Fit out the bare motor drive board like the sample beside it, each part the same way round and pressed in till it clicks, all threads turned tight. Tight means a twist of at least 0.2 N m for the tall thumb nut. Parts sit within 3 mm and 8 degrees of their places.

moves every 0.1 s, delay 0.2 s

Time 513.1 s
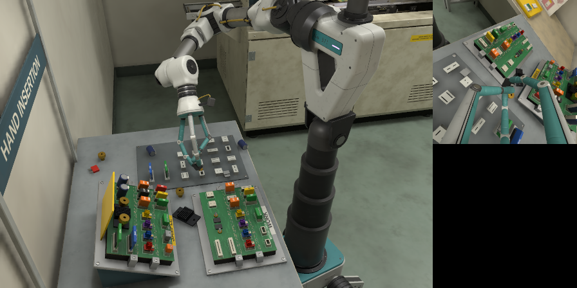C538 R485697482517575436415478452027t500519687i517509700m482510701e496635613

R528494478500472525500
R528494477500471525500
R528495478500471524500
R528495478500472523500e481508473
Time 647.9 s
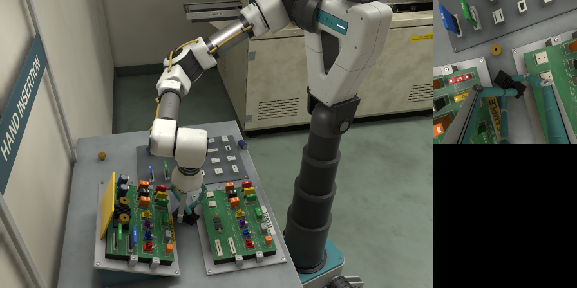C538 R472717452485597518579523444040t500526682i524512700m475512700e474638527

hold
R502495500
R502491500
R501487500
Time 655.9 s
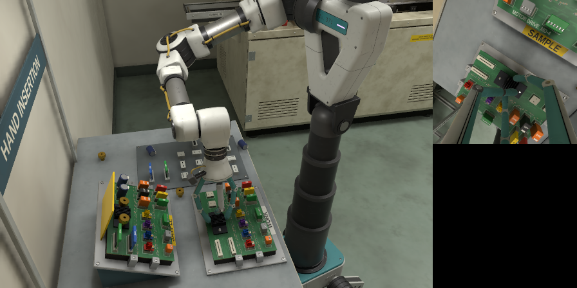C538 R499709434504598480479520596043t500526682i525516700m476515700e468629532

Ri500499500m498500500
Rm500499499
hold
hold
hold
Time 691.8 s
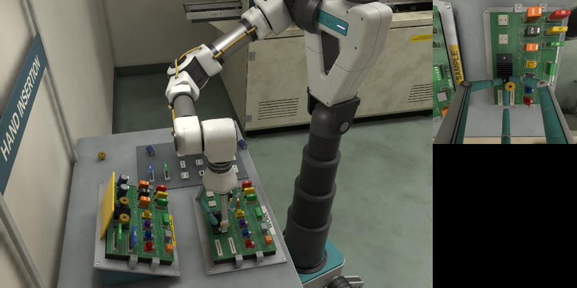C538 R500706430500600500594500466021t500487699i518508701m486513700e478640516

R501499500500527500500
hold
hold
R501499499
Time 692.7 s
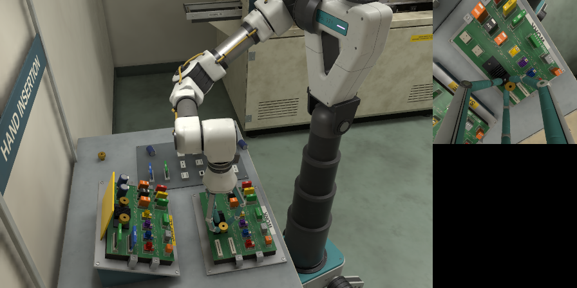C538 R500706430500600500551500414021t500487699i518508701m486513700e481645516

hold
hold
R501498499
hold
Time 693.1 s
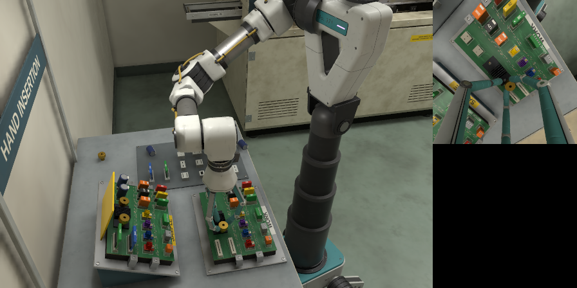C538 R500705430500600500551500414021t500487699i518508701m486513700e481645516

hold
R501497500
R501495500
hold
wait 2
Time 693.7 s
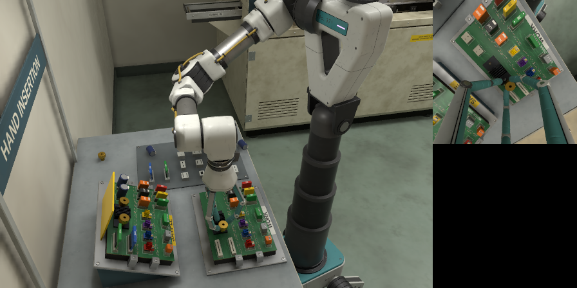C538 R500704430500600500551500414021t500487699i518508701m486513700e481644516

hold
R502499499500480500500
R502499499500459500500
R502499499500442500500e491485499
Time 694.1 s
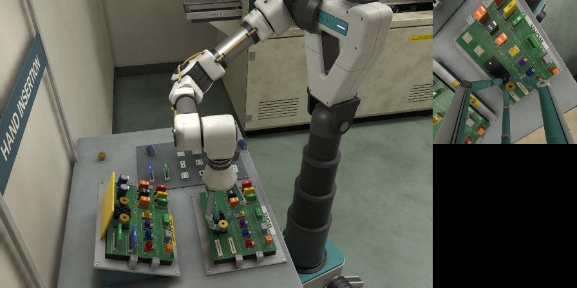C538 R499704430500600500551500414021t500487699i518508701m486513700e480644516

R501499500500435500500
R501499500500433500500
R501499500500432501500
R501499500500432501500
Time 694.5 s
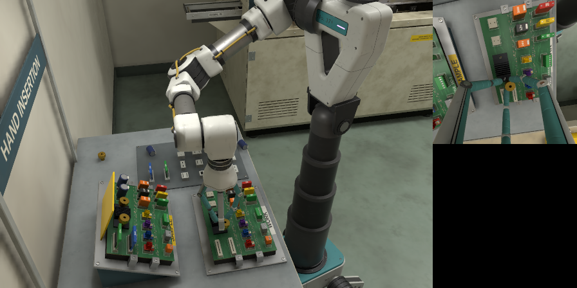C538 R500704429500600500591500459021t500487699i518508701m486513700e478640515

R502498500500432500500
R501498499500433500500
R502499500500433500500
R501499499500432500500
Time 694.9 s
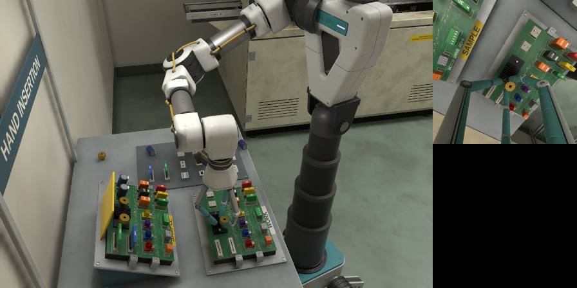C538 R500704430500600500595500532021t500487699i518508701m486513700e475634515

R502499500500432500500
R501498500500432500500
R501499500500436500500
R501499500500453500500
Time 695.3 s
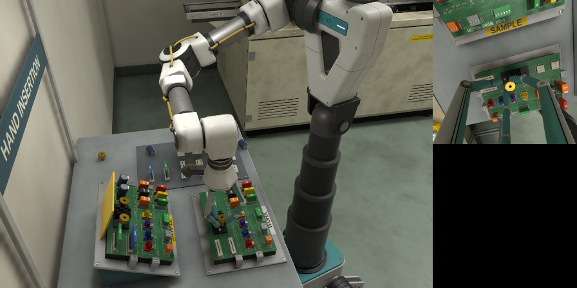C538 R500704430500600500548500588021t500487699i518508701m486513700e473629514

R501499500500473500500
hold
hold
hold
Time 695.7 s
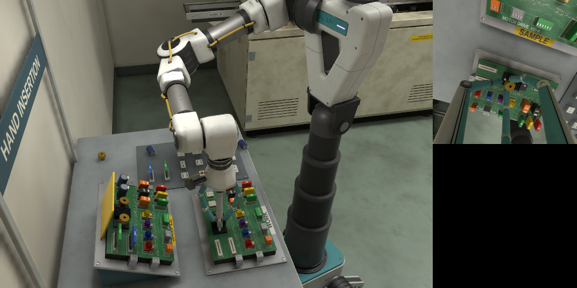C538 R500703430500600500502500600021t500487699i518508701m486513700e471625514

hold
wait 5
R501500500
hold
hold
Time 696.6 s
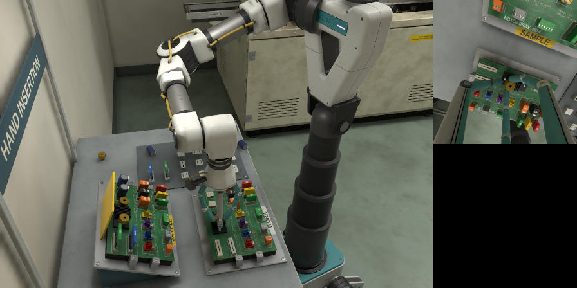C538 R500703430500600500499500600021t500487699i518508701m486513700e471625514

R502501500500500501500
R502502499501500502500
R502502499
R502502499
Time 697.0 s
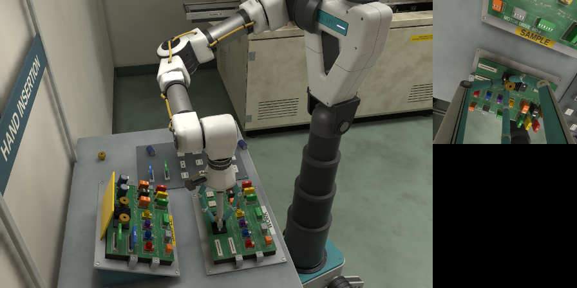C538 R500704430500600500499500600021t500487699i518508701m486512700e471625514

R501502500
R501502500
R501503500
R501504500
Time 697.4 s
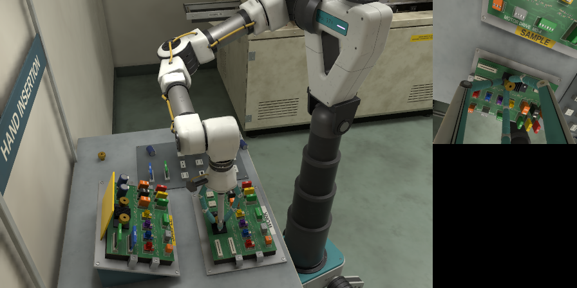C538 R500705430499600500499500600021t500487699i518507700m486512700e472625513

hold
hold
hold
hold
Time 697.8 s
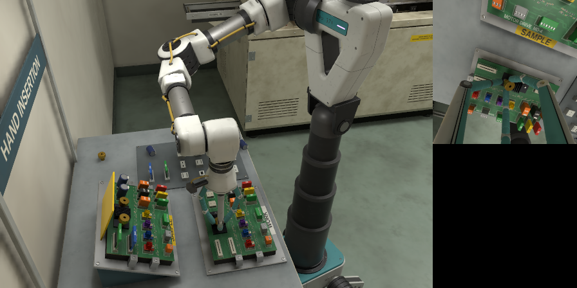C538 R500706430499600500499500600021t500487699i518507700m485511700e472626513

R501500500500520500500
R501500500499541500500
R501500501499558500500
R502500501499565500500e507520505
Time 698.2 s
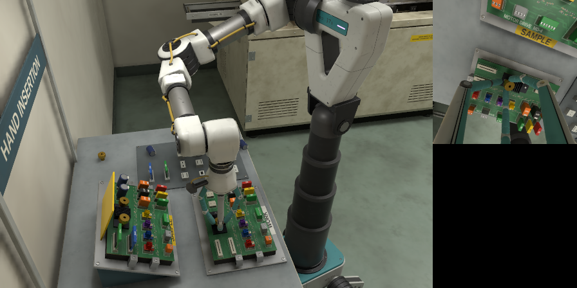C538 R500706429499600500503500600021t500487699i518507700m485511700e472626513

R502500500499567500500
R502500500500568500500
R501500499500568501500
R501500499500568501500
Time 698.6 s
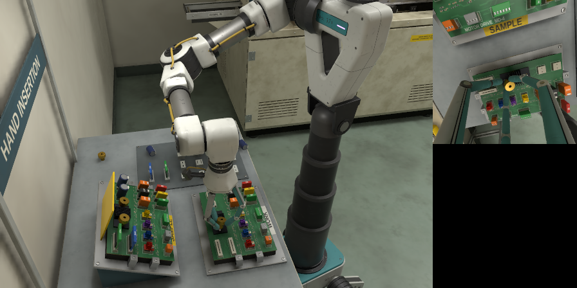C538 R500706430499600500564501577021t500487699i518507700m486512700e474631515

R501500499499568501500
R501500499499568500500
R501499500499568500500
R501500500499568500500
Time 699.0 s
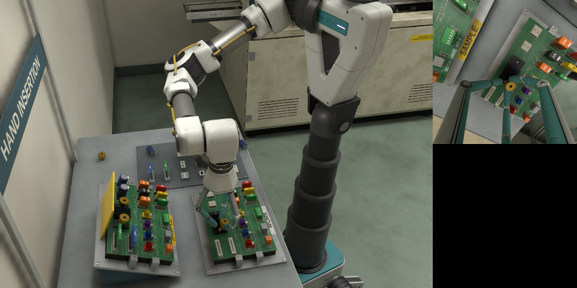C538 R500706430499600501599501513022t500487699i518507700m486513700e476637515

R501500500500567501500
R501500499500564501500
R501500500500547501500
hold
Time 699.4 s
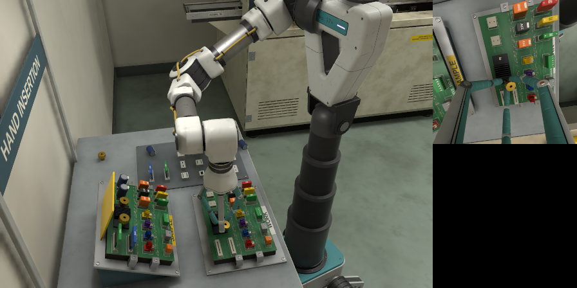C538 R500706430499600500582501442022t500487699i518507700m486513700e479643516

R501500500500511500500
hold
hold
hold
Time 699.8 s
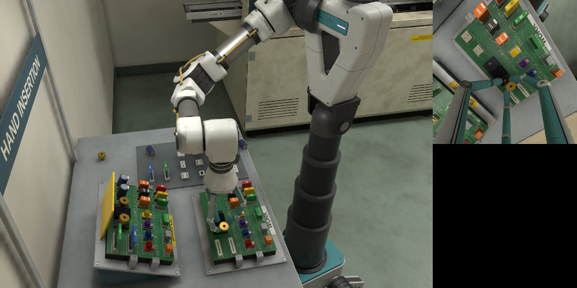C538 R500706430499600500552501415022t500487699i518508700m487514700e482646516

R501498500
R501497500
R501496499
R501495499
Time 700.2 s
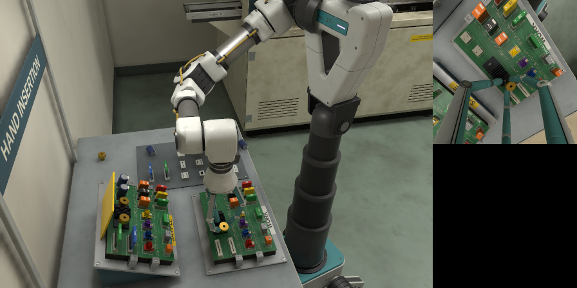C538 R500706430499600500551501414022t500487699i518508700m487514700e482646516

hold
hold
hold
hold
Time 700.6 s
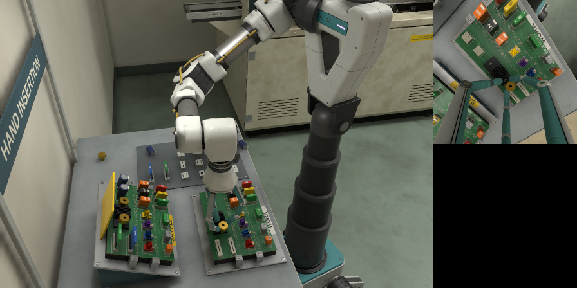C538 R499705430499600501551501414022t500487699i518508701m486513700e482646516

R502497500
R502495500
hold
hold
hold
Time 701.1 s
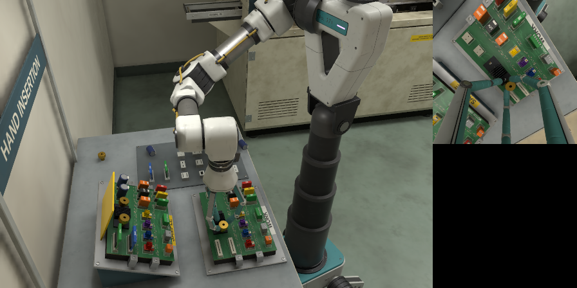C538 R500704430499600501551501414022t500487699i518508701m486513700e481645515

hold
R501499499500479500500
R501499499500459500500
R501499499500442500500
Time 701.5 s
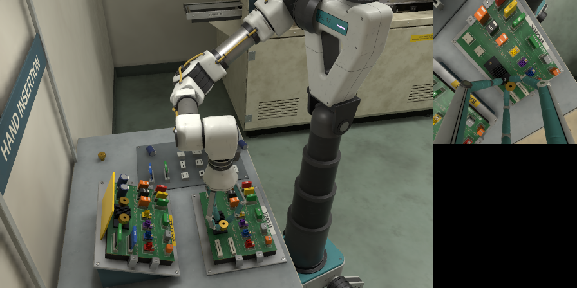C538 R500704430499600501552501414022t500487699i518508701m486513700e481645515

R501499500501435500500
R501499500501433500500
R501499500501433500500
R501499500501433500500
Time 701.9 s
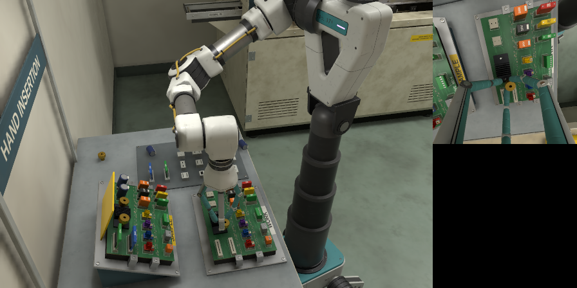C538 R500704430499600500591501459022t500487699i518508701m486513700e478641515

R501499500500432500500
R502499500500432500500
R502499500501432500500
R502499499501432500500
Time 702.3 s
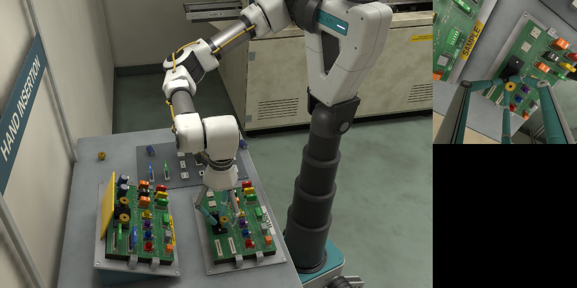C538 R499704430499600500595501532022t500487699i518508701m486513700e475634515

R502499499501432500500
R501499499501432500500
R501499500501436500500
R501499500501453500500
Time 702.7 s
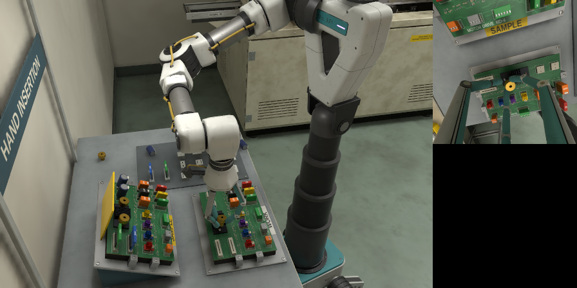C538 R500704430499600500548501588022t500487699i518508701m486513700e473629514

hold
R501499500500489500500
hold
R501499500
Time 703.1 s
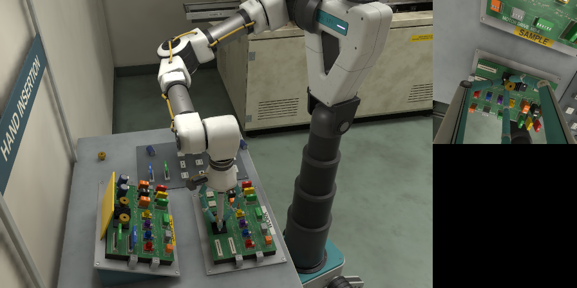C538 R500704430499600500500500600022t500487699i518508701m486513700e471625513

hold
hold
hold
hold
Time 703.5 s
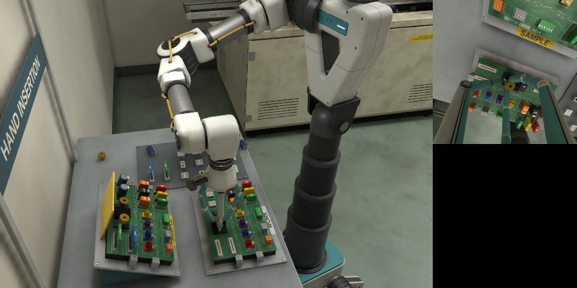C538 R499704430499600500499500600022t500487699i518508701m486513700e471625513

hold
R502486498500503500500
R502476496500506499500
R502477491499515498500
R502488486499524496500e504506495
R501499483499531495500
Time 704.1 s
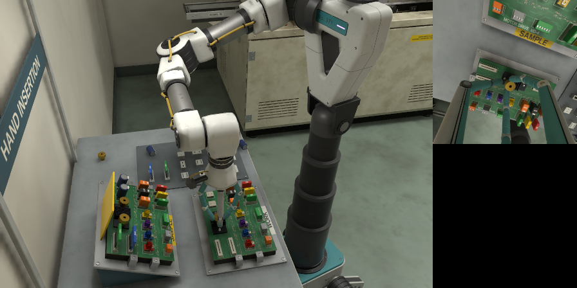C538 R500701429499600500501500600022t500487699i518508701m486513700e471624513

R501504480499534495500
R501506480499535495500
R502506480500535495500
R502506480500535494500
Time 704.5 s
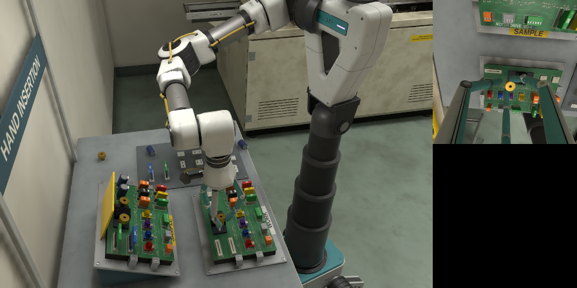C538 R500699425504600499530500595022t500487699i518508701m486513700e473626511

R502506480500535494500
R501506480501535494500
R502506480501535494500
R502506480502535494500
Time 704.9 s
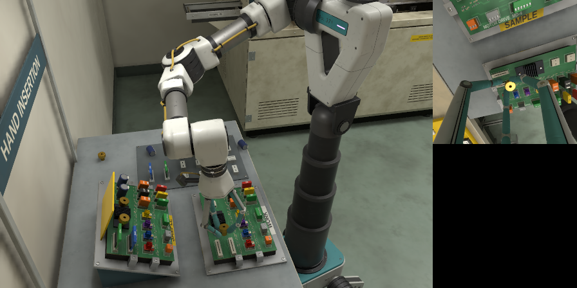C538 R501701418509600496564497577022t500487699i518508701m486513700e476630508

R502506480502535493500
R502506480503534493500
R502506480503534493500
R502505479504534493500
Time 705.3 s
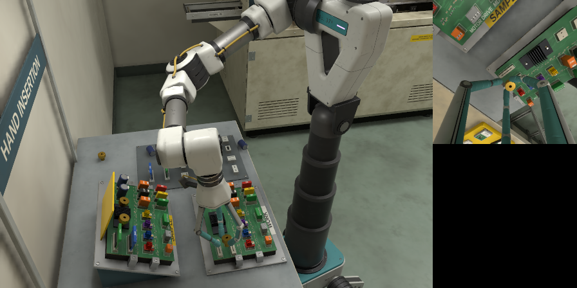C538 R501703411514599494588490547022t500487699i518508701m486513700e479633504

R502506480504535492500
R502506480505535492500
R501506480505534492500
R502506481506533492500
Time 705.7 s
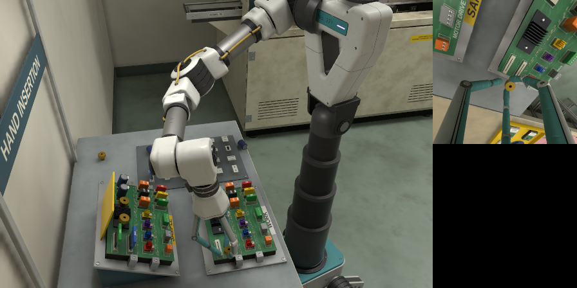C538 R502705405520598492598481510022t500487699i518508701m486513700e483635500

R502507482505531492500
R502513484505527493500
R501519487504523495500
R501525491503515497500
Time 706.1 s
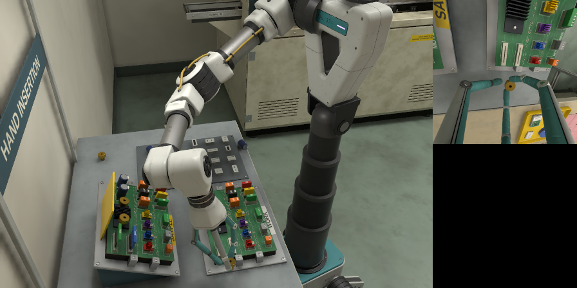C538 R502707399525596489592473473022t500487699i518508701m486513700e486637496

R502528495
R502523498
R501514500500501500500
hold
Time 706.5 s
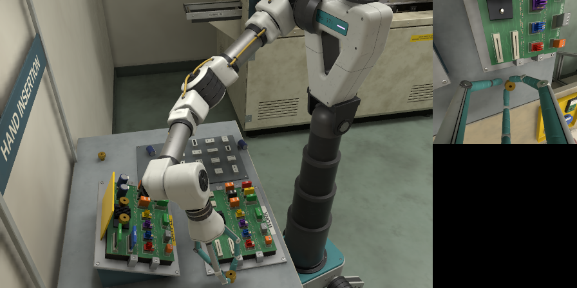C538 R503715395528595488583470454022t500487699i518508701m486513700e490640493

R501501500
hold
hold
Ri506504500m494503500
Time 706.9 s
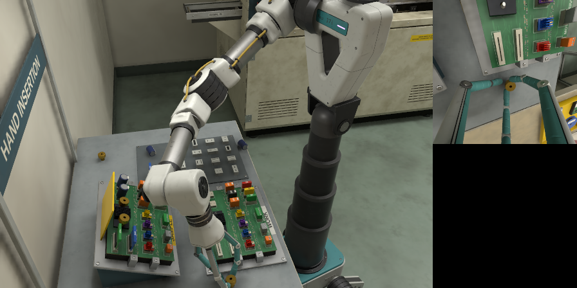C538 R503718395528595488583470453022t500487699i518508701m486513700e491641493

Ri506503500m495503499
Ri506503500m495502499
Rm494501500
Ri500501499m496499500
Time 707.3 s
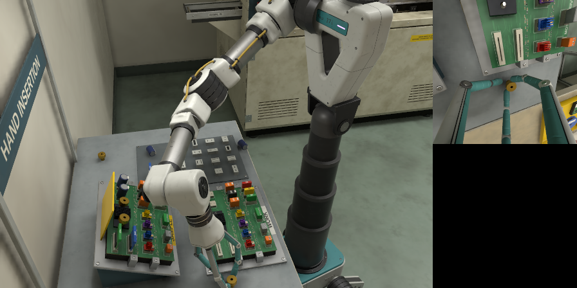C538 R503718395528595488583470453027t500487699i521511700m483515700e491641493

Ri499501499
Rm499498500
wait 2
R501493500
R500486500
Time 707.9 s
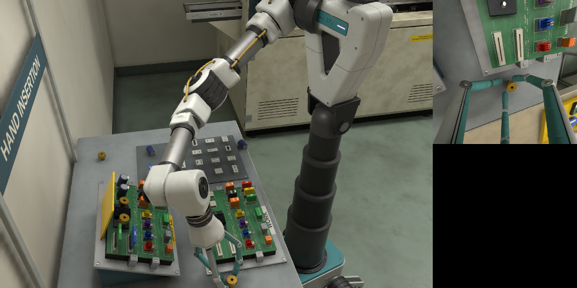C538 R503718395528595488583470453031t500487699i523513700m477514699e491641493

R498480501
R498479501
R499484501
hold
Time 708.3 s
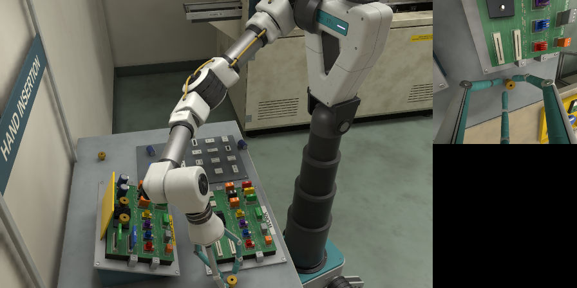C538 R502715395527595488583470453031t500487699i523513700m477514699e490640493

hold
hold
hold
R502494499500496502500
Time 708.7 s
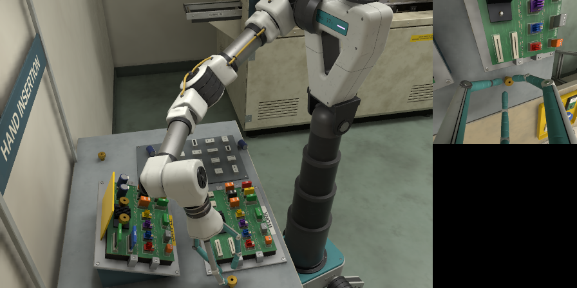C538 R502711396528595488583470453031t500487699i523513700m477514699e489638494

R503489499499491504500
R505488498498484506500
R506491498498478508500
R507494498498474510500
R508496498498471511500e504492489
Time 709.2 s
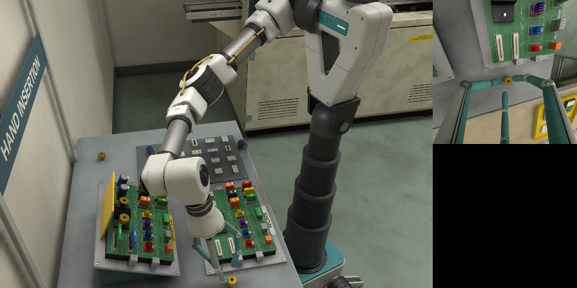C538 R502709395525596489587472460031t500487699i523513700m477513699e488637493

R508496497498470512500
R508497497499469511500
R507497498500471511500
R507497498501472509500
